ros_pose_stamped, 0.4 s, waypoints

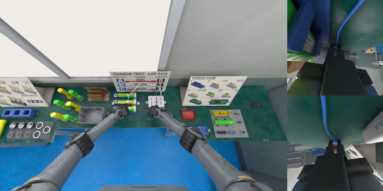R 413 -224 819, 2 -71 -70, 100 3 0, 15. L 403 282 818, -1 67 -74, -100 -2 0, 12. Base. Head 0 69. Camera 216 0 1787, 36 0 -93, 0 -100 0
right_pose: {position: {x: 0.4131, y: -0.2243, z: 0.8185}, orientation: {x: 0.643, y: 0.662, z: -0.269, w: 0.275}}
right_gripper: {position: 0.0150}
left_pose: {position: {x: 0.4031, y: 0.2816, z: 0.8184}, orientation: {x: -0.666, y: 0.654, z: 0.255, w: 0.253}}
left_gripper: {position: 0.0119}
base: {forward: 0.0000, left: 0.0000, turn_left: 0.000}
head: {pan: 0.002, tilt: 1.201}

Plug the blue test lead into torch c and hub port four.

right_pose: {position: {x: 0.4133, y: -0.2236, z: 0.8258}, orientation: {x: 0.659, y: 0.654, z: -0.255, w: 0.271}}
right_gripper: {position: 0.0000}
left_pose: {position: {x: 0.4032, y: 0.2809, z: 0.8256}, orientation: {x: -0.685, y: 0.643, z: 0.240, w: 0.245}}
left_gripper: {position: 0.0005}
base: {forward: 0.0000, left: 0.0001, turn_left: 0.000}
head: {pan: 0.005, tilt: 1.201}
